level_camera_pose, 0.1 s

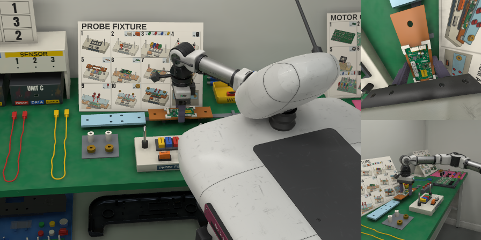R 36 1170 1620, 0 100 0, -12 0 99, 57. Camera 1205, 2 60 80, 100 -3 0
R509793655500600500488500599057

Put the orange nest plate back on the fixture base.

R509787655500600500488500599047
